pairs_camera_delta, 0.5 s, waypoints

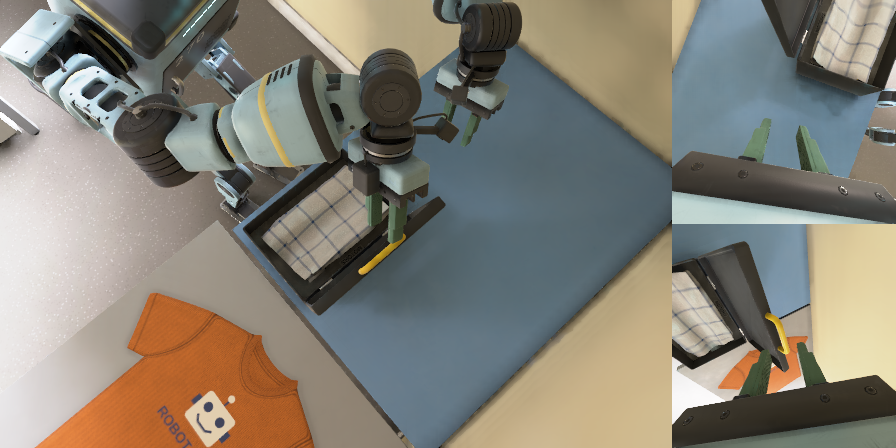R 70 1 722, 4 77 64, 57 51 -65, 36. L 221 -168 937, -7 64 76, -74 -55 39, 36. Base. Camera 1829, -7 -32 -94

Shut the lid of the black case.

R: position x=+2 y=+1 z=+2 rotation rx=-0.1 ry=-0.2 rz=-0.3 grip=+1 | L: rotation rx=+0.2 ry=+0.2 rz=-0.2 grip=+1 | base forward=+0 left=+0 turn_left=+0.0
